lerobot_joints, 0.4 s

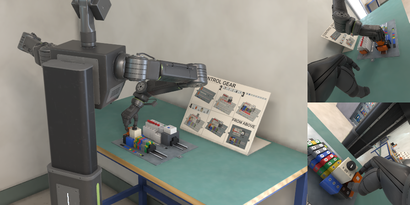R joints 74 37 -112 119 104 -60 -91, 257 -72 66, 1 7 -100, -94 34 2, 12, tips 21 21 104, 13 55 104, 5 38 53, -9 36 47, -18 35 42. L joints 95 61 -122 139 59 -35 18, 335 110 151, 0 1 -100, -35 94 0, 32, tips 13 -9 104, 13 -69 105, 5 -37 62, -8 -34 56, -18 -33 50. Torso joints 827. Base. Camera -1541 -1046 973, 85 40 -35, 42 -91 -1
{"right_j1.pos": 74.5, "right_j2.pos": 37.3, "right_j3.pos": -111.7, "right_j4.pos": 118.8, "right_j5.pos": 103.6, "right_j6.pos": -59.6, "right_j7.pos": -90.8, "right_grip.pos": 15, "right_thumb_x.pos": 20.5, "right_thumb_y.pos": 21.2, "right_thumb_z.pos": 104.2, "right_index_x.pos": 12.6, "right_index_y.pos": 54.7, "right_index_z.pos": 104.4, "right_middle_x.pos": 5.5, "right_middle_y.pos": 37.6, "right_middle_z.pos": 53.1, "right_ring_x.pos": -8.6, "right_ring_y.pos": 35.8, "right_ring_z.pos": 46.9, "right_little_x.pos": -18.4, "right_little_y.pos": 35.4, "right_little_z.pos": 42.5, "left_j1.pos": 95.2, "left_j2.pos": 61.5, "left_j3.pos": -121.7, "left_j4.pos": 139.3, "left_j5.pos": 58.6, "left_j6.pos": -35.0, "left_j7.pos": 18.1, "left_grip.pos": 39, "left_thumb_x.pos": 12.9, "left_thumb_y.pos": -8.5, "left_thumb_z.pos": 104.2, "left_index_x.pos": 12.7, "left_index_y.pos": -69.1, "left_index_z.pos": 105.5, "left_middle_x.pos": 5.1, "left_middle_y.pos": -36.8, "left_middle_z.pos": 62.0, "left_ring_x.pos": -8.4, "left_ring_y.pos": -33.6, "left_ring_z.pos": 55.7, "left_little_x.pos": -18.1, "left_little_y.pos": -33.1, "left_little_z.pos": 50.1, "t1.pos": 827.1, "forward.pos": 0.0, "left.pos": 0.0, "turn_left.pos": 0.0}

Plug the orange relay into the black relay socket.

{"right_j1.pos": 73.4, "right_j2.pos": 36.1, "right_j3.pos": -113.8, "right_j4.pos": 116.2, "right_j5.pos": 103.0, "right_j6.pos": -57.6, "right_j7.pos": -92.6, "right_grip.pos": 0, "right_thumb_x.pos": 15.4, "right_thumb_y.pos": 45.3, "right_thumb_z.pos": 96.2, "right_index_x.pos": 16.6, "right_index_y.pos": 33.8, "right_index_z.pos": 96.5, "right_middle_x.pos": 5.4, "right_middle_y.pos": 37.1, "right_middle_z.pos": 53.9, "right_ring_x.pos": -8.7, "right_ring_y.pos": 36.0, "right_ring_z.pos": 46.8, "right_little_x.pos": -18.1, "right_little_y.pos": 35.4, "right_little_z.pos": 42.4, "left_j1.pos": 95.2, "left_j2.pos": 61.3, "left_j3.pos": -121.7, "left_j4.pos": 139.1, "left_j5.pos": 58.8, "left_j6.pos": -35.0, "left_j7.pos": 18.0, "left_grip.pos": 39, "left_thumb_x.pos": 13.0, "left_thumb_y.pos": -8.6, "left_thumb_z.pos": 104.3, "left_index_x.pos": 12.8, "left_index_y.pos": -69.2, "left_index_z.pos": 105.4, "left_middle_x.pos": 5.1, "left_middle_y.pos": -36.9, "left_middle_z.pos": 61.5, "left_ring_x.pos": -8.4, "left_ring_y.pos": -33.6, "left_ring_z.pos": 55.7, "left_little_x.pos": -17.4, "left_little_y.pos": -33.2, "left_little_z.pos": 49.4, "t1.pos": 826.8, "forward.pos": 0.0, "left.pos": 0.0, "turn_left.pos": 0.0}
